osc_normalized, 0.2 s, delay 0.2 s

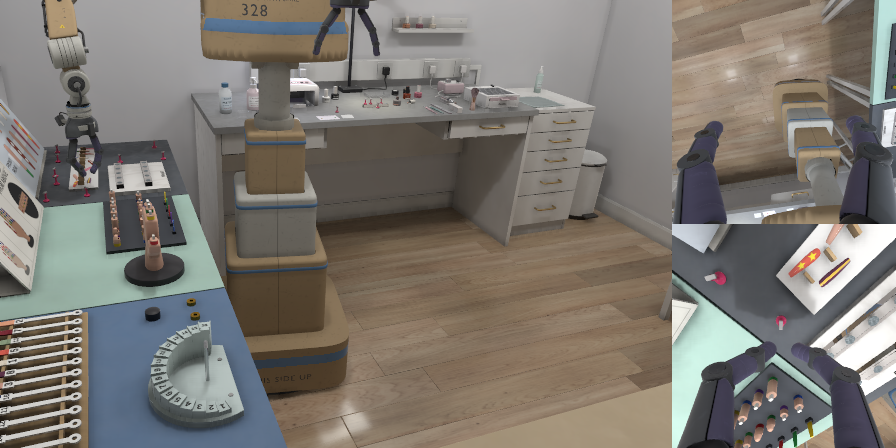R 241 -522 838, 0 0 -100, -77 63 1, 15, tips 0 -16 146, 0 15 147. L 386 136 1187, 0 0 -100, 0 -100 0, 126, tips 0 75 146, 0 -74 147. Base. Camera 1802 -174 1412, -88 19 -43, 19 98 5

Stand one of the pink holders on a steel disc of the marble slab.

[-0.006, -0.015, -0.029, 0.000, 0.000, 0.000, 0.76, 0.000, 0.000, 0.000, 0.000, 0.000, 0.000, 0.000, 0.000, 0.000, 0.000, 0.000, 0.000, -1.00, 0.000, 0.000, 0.000, 0.000, 0.000, 0.000, 0.000, 0.000, 0.000]
